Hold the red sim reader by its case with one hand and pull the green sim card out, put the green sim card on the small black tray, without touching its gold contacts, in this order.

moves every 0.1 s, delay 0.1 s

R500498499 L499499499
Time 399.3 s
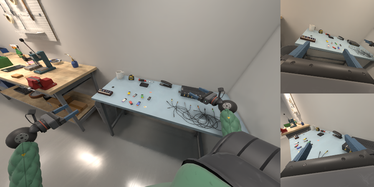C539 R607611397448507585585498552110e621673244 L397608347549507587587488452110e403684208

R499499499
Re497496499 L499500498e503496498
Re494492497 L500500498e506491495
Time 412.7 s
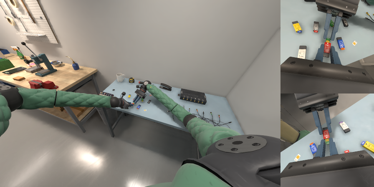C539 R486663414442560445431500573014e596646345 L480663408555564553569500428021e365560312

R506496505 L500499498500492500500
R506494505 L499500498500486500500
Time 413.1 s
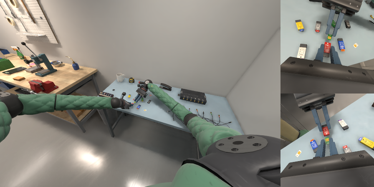C539 R489662417442560445431500573014e597645346 L480663408549565559577500436021e362571308

L499498500501480500500
L500498499501480500500
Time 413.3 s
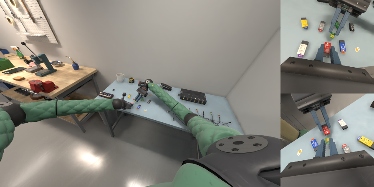C539 R490661418442560445431500573014e597644347 L480663408540565565585500448021e361581305

L499499499500480500500
L499499499500480500500e516527503
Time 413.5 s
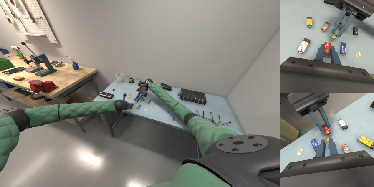C539 R490661418442560445431500573014e597644347 L480663408530564570592500460021e362588304

L499499499501480500500
R500498499 L499499499501480500500e520520507
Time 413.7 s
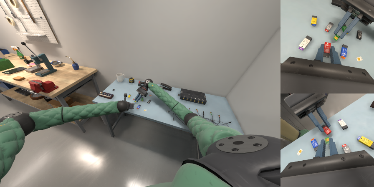C539 R490661418442560445431500573014e597644347 L479663409520565574597500474021e364594304

L499498499500480500500
L499498499500480500500
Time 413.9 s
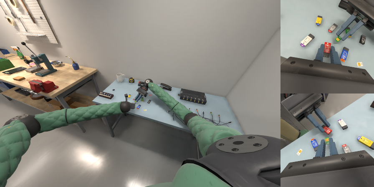C539 R490661418442560445431500573014e597644347 L479663409509564576599500488021e368598305

L499499498500480500500
L499499498500480501500e526507514
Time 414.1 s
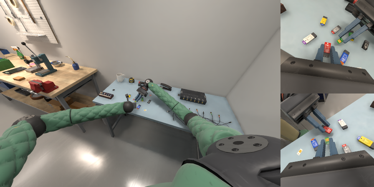C539 R490661418442560445431500573014e597644347 L479663409498564576600500503021e372602306

L499499499500480501500e528489522
L499499499500480500500e530477527
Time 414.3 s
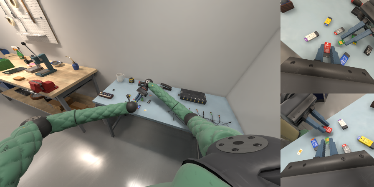C539 R490661418442560445431500573014e597644347 L478663408487564575599500517021e376604309

L499500499500481500500e529474526
L499503498500484500500e527478522
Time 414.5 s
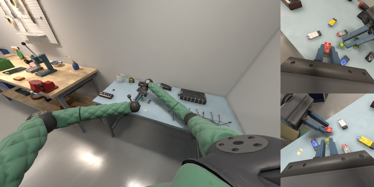C539 R490661418442560445431500573014e597644347 L478664409476564573595500531021e381599314

L499506498500488500500e524484517
L499507498500493500500e518489512
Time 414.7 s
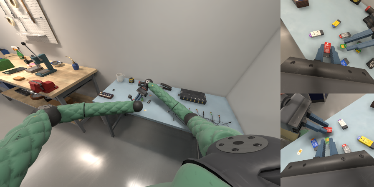C539 R490661418442560445431500573014e596644347 L478664408467564570590500543021e386594318

L500507498e512492508
L499505499e508493506
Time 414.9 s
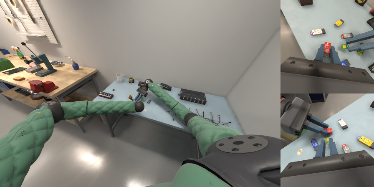C539 R489661418442560445431500573014e596644347 L478666408463564568588500548021e389591321

L500503499e507493505
L500500499e506495504
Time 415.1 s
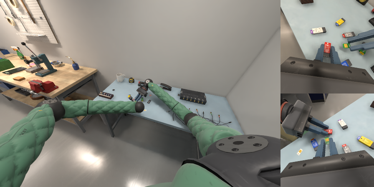C539 R489661418442560445431500573014e596644347 L478668408463564567588500548021e390588322

Le504502501
hold
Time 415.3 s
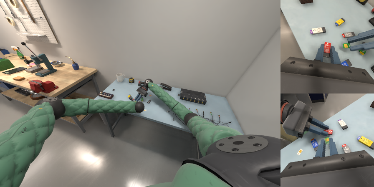C539 R490661418442560445431500573014e597644347 L478668409463564568588500548021e391586323

hold
R501495506500505499500 L500500498499500500515
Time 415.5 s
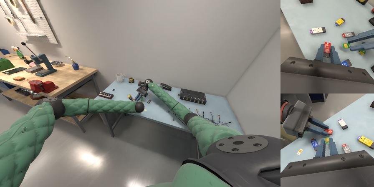C539 R490661418442560445431500573014e596644347 L478668409463564568588500548021e391587323

R504491515500510498500
R507488523500515498500e499497503
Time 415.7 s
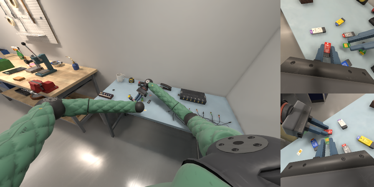C539 R490660419441560446433500574014e597644347 L478668409463564567588500548021e391587323

R508487528501518498500e500497503
R509488531501519497500e501496504
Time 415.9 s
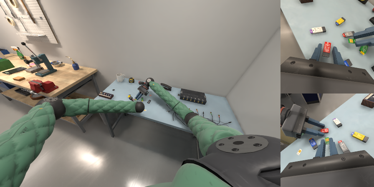C539 R491658424437561452441501581014e598643347 L478669408463564567588501548036e391587323

R509489531501519497500e500495505 L499497498
R510491533501520497500 L500492497
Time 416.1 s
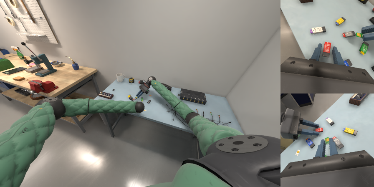C539 R493656430432562462452502588014e599642347 L478669408463564567588501548036e391587322

R510493533500520498500 L501485494501501500500
R511494534500520498500 L502474487501504500500
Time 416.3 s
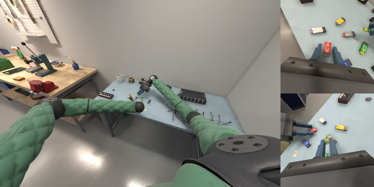C539 R494655436429564469462503593014e601641347 L478668408463564567588501548036e391586322

R511495533501519497500 L500465482502507500500e485479498
R512496533501520497500 L498461478503511501500
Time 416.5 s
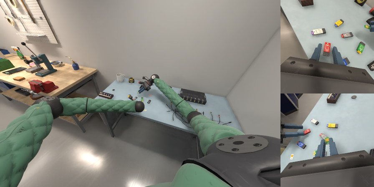C539 R497654445426565482479504598014e602640347 L478663406465564568589500546036e388584322

R512498533501520497500 L495463475504514501500
R511499533501519497500 L493466473503515501500
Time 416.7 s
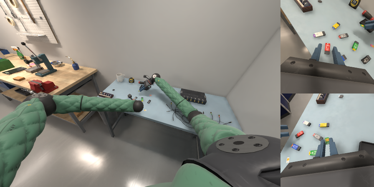C539 R500653452426567493493503600014e603639348 L478655401470562572592500539036e383577321

R511499534501519497500e490498507 L490469474503514501500e470475486
R512501534501520497500e488499507 L490475477503512501500e474478486
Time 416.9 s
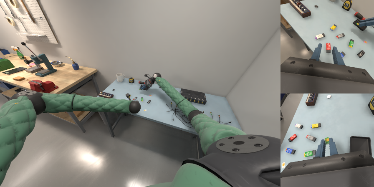C539 R502653460427568503507503600014e603638349 L477648396477560576596499529036e376572318

R512504532501520497500 L492483482503509501500
R513505532500520497500 L496490489501506501500
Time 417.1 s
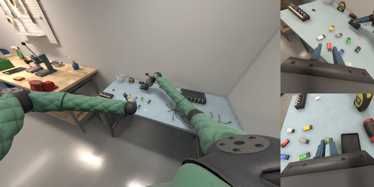C539 R505654468430570514522503598014e602638349 L475642391484558580598500520036e370566315

R513507532500519497500
R512509528501517498500 L500498499500500500500
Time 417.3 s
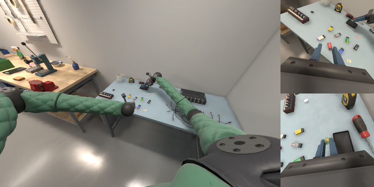C539 R508655475434571523535502594014e602638350 L474641389488557581599500515036e367565313

R509509521501514498500
R506507514501511498500
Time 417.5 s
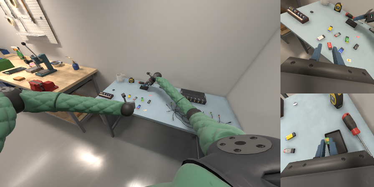C539 R510657481438572531547502588014e601637351 L474640389488557581599500515036e367564313

R503504509501508498500
R502502503
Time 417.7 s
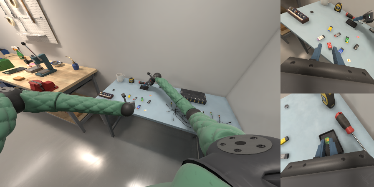C539 R512660484442573537554501584014e600637351 L474640389488557581599500515036e367564313

R501499500500501500500 L499499499
L499499499
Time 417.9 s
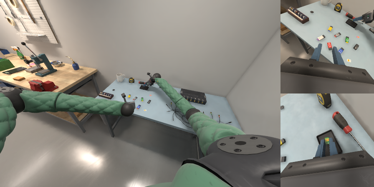C539 R512660486444573539557500582014e599637351 L474640389488557581599500515036e367564313

hold
hold
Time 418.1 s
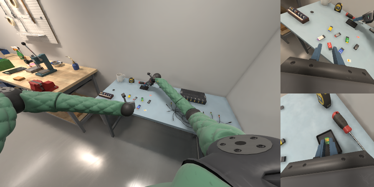C539 R512660486444573539557500582014e599637351 L474640389488557581599500515036e367565313

hold
L499498499
hold
L499498499
hold
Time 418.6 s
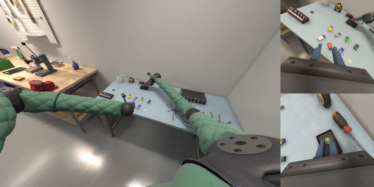C539 R512661486444573539557500582014e599637351 L474640389488557581599500515036e367564313

hold
R500506498
R500512498
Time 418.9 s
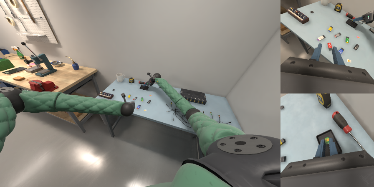C539 R512661486444573539557500582014e599637351 L474640389488557581599500515036e367564313

R500513498
R499509499
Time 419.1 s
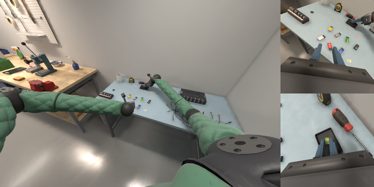C539 R513664486444573539557500582014e599638351 L474640389488557581599500515036e367564313

R499506498
R499503498
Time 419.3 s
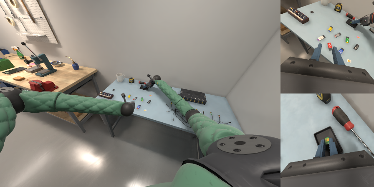C539 R512667486443573539557500582014e599639350 L474640389488557581599500515036e367564313

hold
hold
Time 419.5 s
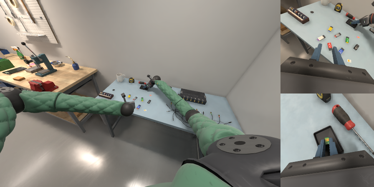C539 R512667486443573539557500582014e599639350 L474640389488557581599500515036e367564313

hold
R500498499500500500513
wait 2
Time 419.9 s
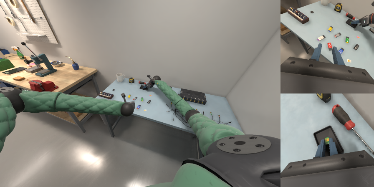C539 R512667486443573539557500582014e599639350 L474640389488557581599500515036e367564313

hold
hold
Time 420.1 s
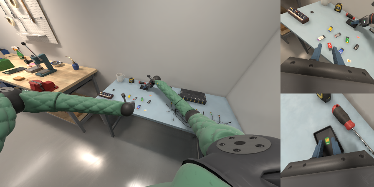C539 R512668486443573539557500582027e599639350 L474640389488557581599500515036e367564313

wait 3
R500497498
hold
hold
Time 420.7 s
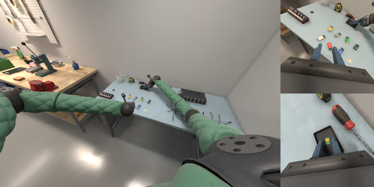C539 R512667486443573539557500582027e599639350 L474640389488557581599500515036e367564313

hold
R502491497
R504482495e497498503
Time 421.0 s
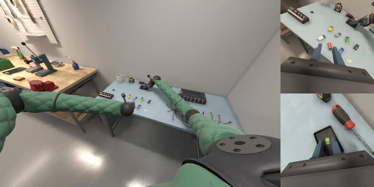C539 R512667486443573539557500582027e599639350 L474640389488557581599500515036e367564313

R509468492502500503500e505499499
R513457489504500506500e513499494
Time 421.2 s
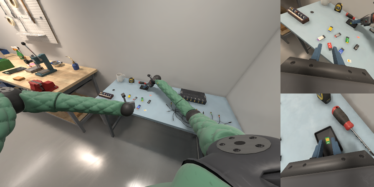C539 R513665485444573539557500582027e600639350 L474640389488557581599500515036e367564313

R518451487506500509500e519499491
R518452487507500509500e517501489
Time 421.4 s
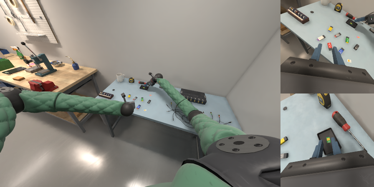C539 R516656483441569541557500582027e605639348 L474640389488557581599500515036e367564313

R516461488506500508500
R511471490504500506500
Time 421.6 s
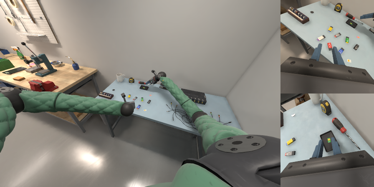C539 R520646480436563544557500582027e610639345 L474640389488557581599500515036e367564313

R507484494503500504500
R502494497
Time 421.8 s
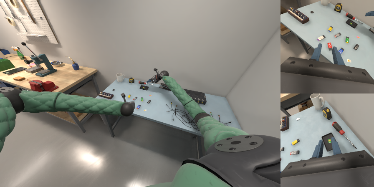C539 R523640479434559546557500582027e613639343 L473640389488557581599500515036e366564313

hold
hold
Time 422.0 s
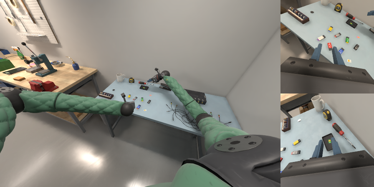C539 R524639478433557547557500582027e614639342 L474640389488557581599500515036e367565313

hold
hold
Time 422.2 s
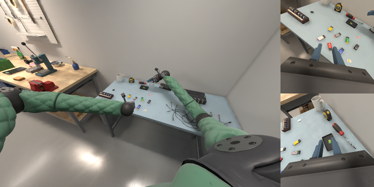C539 R523639478433557547557500582027e614639342 L474640389488557581599500515036e367564313

hold
hold
